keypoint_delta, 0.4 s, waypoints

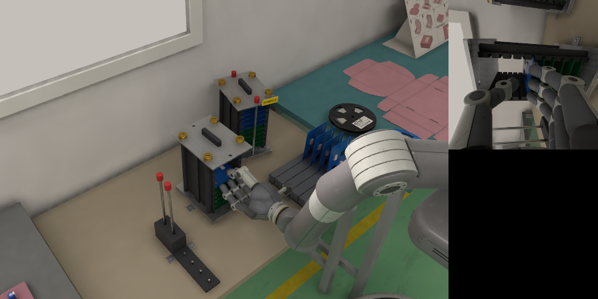R 39 912 905, -64 10 76, 8 99 -6, 17, tips 0 -21 175, 30 19 178, 0 19 178, -30 19 178. Base. Camera 1826, 1 66 75, 100 -1 0

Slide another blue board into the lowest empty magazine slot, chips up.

R525493474509505506507496505t500499500i500500500m500500500r500501500 B500500500
